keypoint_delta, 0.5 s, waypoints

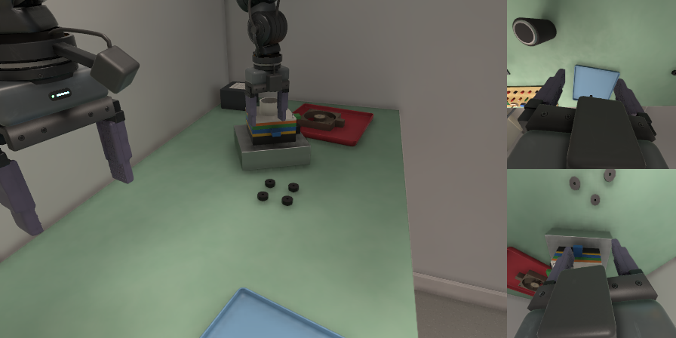R 29 291 769, 0 100 0, -91 0 -41, 73. L -186 185 281, 0 100 0, 53 0 85, 94. Base. Camera 453, -1 50 87, 100 2 0

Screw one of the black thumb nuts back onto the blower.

R486610375485499523515499477 L500500500500500500500500500 B500500500
